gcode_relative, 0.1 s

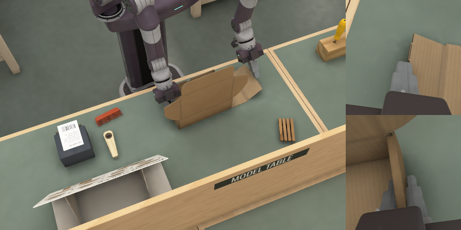R 477 -129 30, 58 -4 -81, -5 -100 0, 13. L 480 253 52, 60 3 -80, -3 -100 -6, 0. Base. Camera 1253 -465 1380, -49 21 -85, 46 89 -4

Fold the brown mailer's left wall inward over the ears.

T1 G91 G1 X0.0 Y0.0 Z0.0 A0.0 B0.0 C0.0 S0.1
T2 G91 G1 X0.1 Y-0.8 Z1.1
